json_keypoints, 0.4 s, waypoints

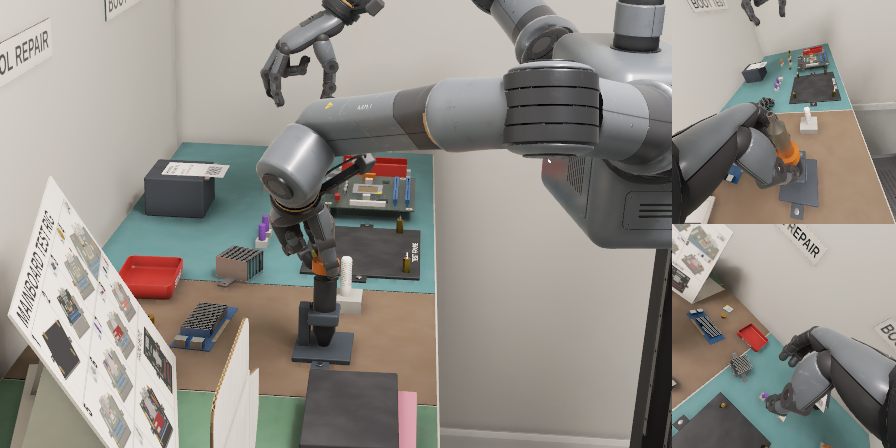R 485 -259 284, -1 0 -100, 100 4 -1, 57, tips 17 10 124, 27 83 125, 6 84 124, -13 40 67. L 475 68 133, -35 -11 -93, -31 95 0, 40, tips 17 -18 124, 26 -74 124, 6 -74 125, -13 -42 57. Base. Camera 601 1472 696, -9 -94 -34, -100 9 3
{"right": {"points": [486.4, -258.4, 404.0, 447.0, -260.7, 284.4, 524.0, -257.2, 283.7], "thumb": [16.7, 10.2, 123.6], "index": [26.9, 83.5, 124.9], "middle": [5.6, 84.0, 124.4], "ring": [-13.1, 39.9, 67.0]}, "left": {"points": [516.7, 82.0, 244.3, 465.5, 96.8, 132.7, 484.2, 40.1, 132.6], "thumb": [16.5, -18.1, 123.8], "index": [26.0, -74.4, 124.2], "middle": [5.6, -74.2, 124.7], "ring": [-13.4, -41.6, 57.5]}, "base": [0.0, 0.0, 0.000]}

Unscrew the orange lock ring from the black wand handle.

{"right": {"points": [487.0, -258.7, 403.7, 447.5, -260.9, 284.1, 524.4, -257.5, 283.4], "thumb": [16.9, 10.0, 123.7], "index": [27.1, 83.6, 124.9], "middle": [5.6, 84.7, 124.5], "ring": [-13.1, 40.4, 66.8]}, "left": {"points": [510.7, 43.8, 243.1, 487.5, 94.1, 131.8, 456.0, 37.6, 131.7], "thumb": [16.5, -15.9, 123.7], "index": [26.7, -77.6, 124.2], "middle": [5.6, -76.6, 124.6], "ring": [-13.2, -40.0, 66.2]}, "base": [-0.2, 0.0, 0.000]}
